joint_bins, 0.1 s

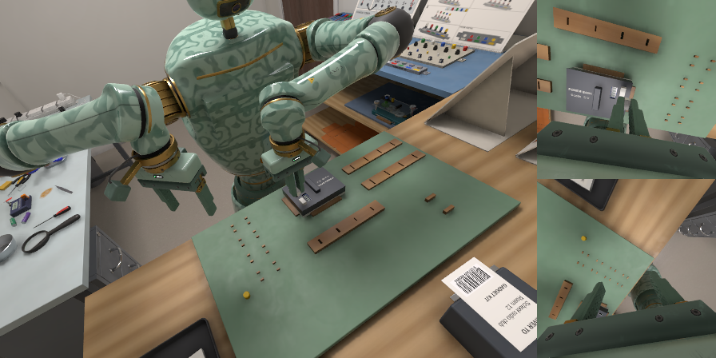R joints 135 63 -102 122 -110 119 -116, 427 -278 181, -1 0 -100, -71 -70 1, 78. L joints 117 3 -97 94 133 -99 119, 451 -56 97, 1 0 -100, -1 -100 0, 10. Torso joints 210. Base. Camera 822 -239 533, -69 23 -68, 48 86 -20

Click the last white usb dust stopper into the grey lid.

128 128 128 128 128 128 128 180 129 129 127 139 125 132 135 0 128 128 128 128
